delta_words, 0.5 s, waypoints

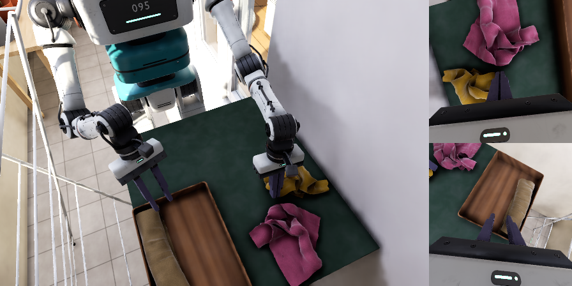R -167 672 281, 28 88 -38, -75 -5 -66, 34. L 162 748 336, 7 98 -21, -95 0 -32, 2. Base. Camera 784, -3 82 57, 100 3 0

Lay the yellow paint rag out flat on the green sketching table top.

R right 0 L left 99 up 7 near 1 tipnear 2 cw 15 tipleft 3 open 2 B500500500
